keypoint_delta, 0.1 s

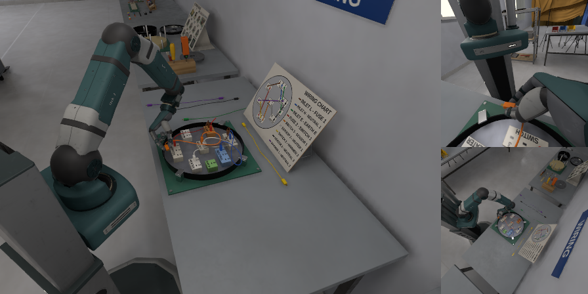R -211 655 780, 36 71 -60, -91 14 -38, 2, tips 15 34 125, 16 57 126, 7 44 66. Base. Camera 766, 0 65 76, 100 0 0

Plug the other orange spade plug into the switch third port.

R522469491505506511513513522t502512497i502489496m500501499 B500500500
